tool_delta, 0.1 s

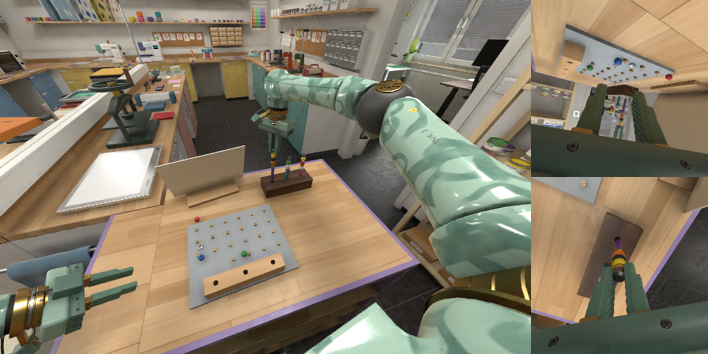R 32 343 554, -4 100 0, -82 -3 58, 13. L -312 440 154, 63 57 53, -64 0 77, 30. Base. Head -25 41. Camera 552, 0 65 76, 100 0 0

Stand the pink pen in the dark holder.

R500500503500500500487 L500500500 B500500500
